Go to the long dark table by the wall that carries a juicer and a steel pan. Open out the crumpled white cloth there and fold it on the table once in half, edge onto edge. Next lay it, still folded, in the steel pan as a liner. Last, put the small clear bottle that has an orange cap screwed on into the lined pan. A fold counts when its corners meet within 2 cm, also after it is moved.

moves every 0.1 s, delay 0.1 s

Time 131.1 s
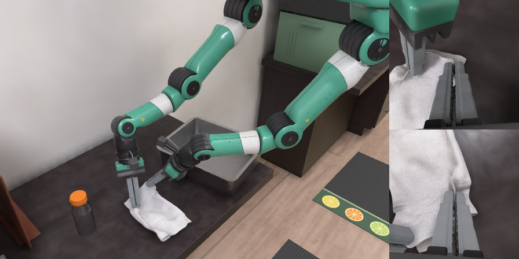C534 R456696430512592463405500470003e492619490 L464687446435573519528500596003e564634446

L501498509501501500500
L502497512501502501500
R501503501 L502497514501502501509
L503496515501503501500
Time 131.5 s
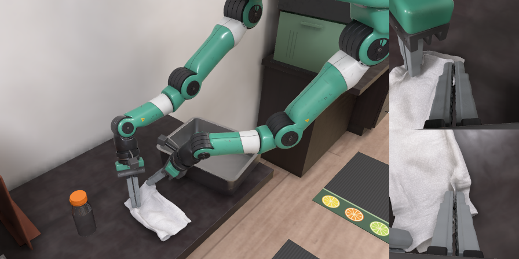C534 R456696430512592463405500470003e492619490 L464686448434573519528500596004e564634447

L503496517501503501509
L504496517502503500509
L502497512500501501497
L501497508500501500500
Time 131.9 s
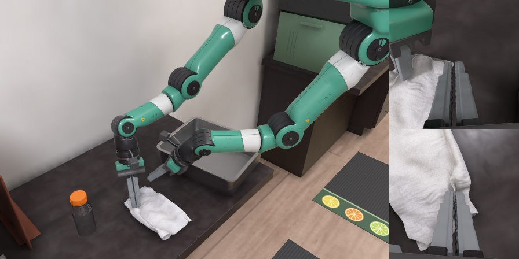C534 R456696430511592463405500470003e492619490 L465685453434572521531500595004e565635449

L501498505
hold
hold
hold
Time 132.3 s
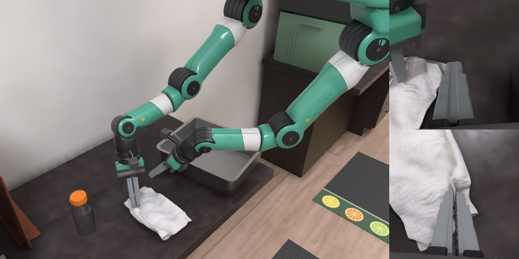C534 R456696430511592463405500470003e492619490 L465684455434572522531500595000e566636449

R500500500
hold
hold
hold
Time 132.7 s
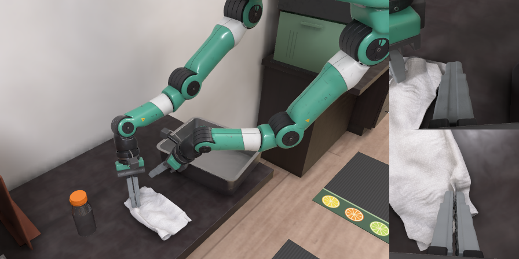C534 R456696430511592463405500470003e492619490 L465684455434572522531500595000e566636449

hold
R501500500500500500510 L502498498500500500510
R500499500500500500521 L504496496500500500520
L506494494
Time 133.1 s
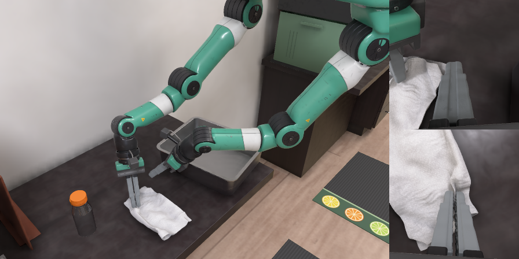C534 R456695430511592463405500470003e493619490 L465684454434572522532500595000e566636449

R500498500500500500519 L508494493500500500526
R500494501 L511494488499502498500
R501488502500499500500 L515494483499504497511
R501480503500497500500 L522494473498507494500
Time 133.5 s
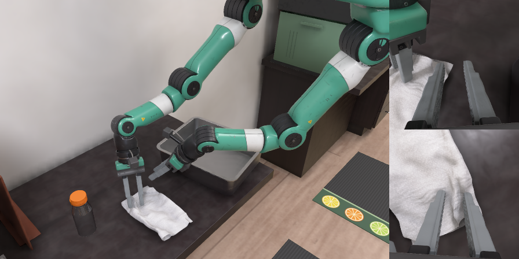C534 R456695430511592463405500470025e493620490 L468683452435573522532500595026e568637449

R502475506500495499509 L529494463497509492508
R503474513499491499500 L535495454496511490500
R504478520499486499507 L537496449495512490504
R507485527499481499500 L538500447495511490500
